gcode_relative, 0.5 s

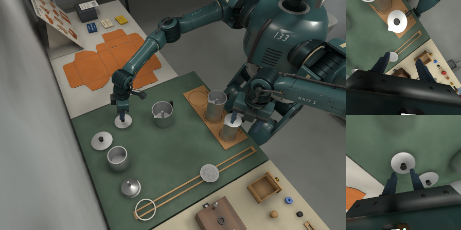R 657 -179 848, 19 -5 -98, 27 96 0, 35. L 330 199 1021, 0 -1 -100, -57 82 -1, 70. Base. Camera 750 447 1674, -28 -50 -82, -87 49 0

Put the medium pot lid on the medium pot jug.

T1 G91 G1 X0.4 Y2.2 Z-35.2
